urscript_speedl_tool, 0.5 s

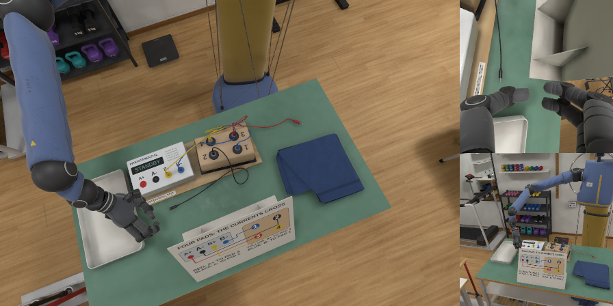R -291 859 22, 48 83 -26, 36 -46 -81, 21, tips 0 -22 158, 15 21 160, -15 20 160. Base. Camera 1047, -3 95 30, 100 3 0

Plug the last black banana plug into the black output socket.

speedl(in_tool([0.021, -0.139, 0.144, 0.85, -0.49, -0.08]), a=5)
rq_move(220)
set_thumb([0.000, 0.000, 0.000])
set_index([0.000, 0.000, 0.000])
set_middle([0.000, 0.000, 0.000])
set_base([0.000, 0.000, 0.000])
